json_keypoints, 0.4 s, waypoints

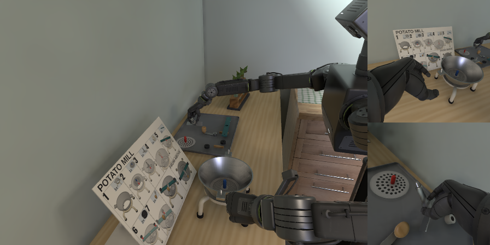R 708 -238 889, -2 14 -99, 98 18 0, 8, tips 13 25 104, 13 54 105, 6 38 53, -8 36 47, -18 35 43. L 368 412 1036, -1 -64 -76, -100 0 0, 23, tips 13 -14 104, 13 -64 105, 5 -36 62, -8 -34 56, -17 -33 50. Base. Camera 340 841 1498, 33 -82 -47, -94 -33 -7
{"right": {"points": [710.1, -254.1, 1008.1, 693.8, -240.1, 889.2, 721.3, -235.1, 889.3], "thumb": [13.1, 25.3, 103.9], "index": [12.6, 53.8, 105.0], "middle": [5.5, 37.9, 52.8], "ring": [-8.2, 35.7, 47.1], "little": [-18.2, 34.8, 42.9]}, "left": {"points": [368.3, 489.4, 1128.0, 346.0, 412.2, 1036.3, 389.1, 412.0, 1036.1], "thumb": [12.8, -14.3, 104.3], "index": [12.8, -63.6, 105.1], "middle": [5.3, -36.4, 62.4], "ring": [-8.3, -33.6, 55.7], "little": [-17.4, -32.8, 50.2]}, "base": [0.0, 0.0, 0.000]}

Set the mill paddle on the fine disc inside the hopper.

{"right": {"points": [704.8, -277.1, 1002.2, 698.6, -241.1, 887.5, 718.6, -240.2, 888.4], "thumb": [14.1, 44.6, 97.1], "index": [15.8, 34.9, 97.5], "middle": [5.5, 37.9, 52.7], "ring": [-8.3, 35.0, 47.8], "little": [-17.9, 34.8, 42.9]}, "left": {"points": [368.5, 489.3, 1128.2, 346.2, 412.0, 1036.5, 389.4, 411.9, 1036.4], "thumb": [12.3, -14.3, 103.9], "index": [12.7, -64.5, 105.2], "middle": [5.6, -36.1, 62.6], "ring": [-7.7, -33.6, 55.3], "little": [-17.8, -32.9, 50.1]}, "base": [-0.1, -0.1, 0.000]}
